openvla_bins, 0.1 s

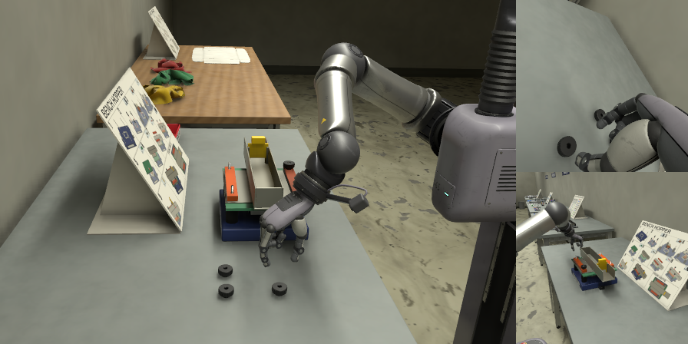R 38 145 840, -3 92 38, -94 10 -32, 23, tips 13 15 104, 12 64 105, 5 37 62, -8 33 55. Base. Camera 522, 4 -92 -38

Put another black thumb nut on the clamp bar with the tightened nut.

128 128 128 128 128 128 74 128 128 128 128 128 128 128 128 128 128 128 128 128 128 128
